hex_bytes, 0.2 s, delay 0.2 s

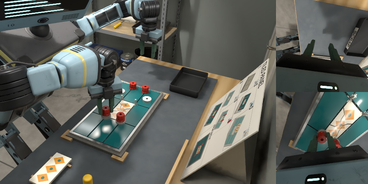R -94 600 778, 0 100 0, 92 0 39, 30. L 66 544 1141, 1 100 0, 86 -1 -51, 47. Base. Camera 666, 2 55 83, 100 -4 0

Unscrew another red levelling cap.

8037FA7FC7EB808255FF7800800800800800800937800800800
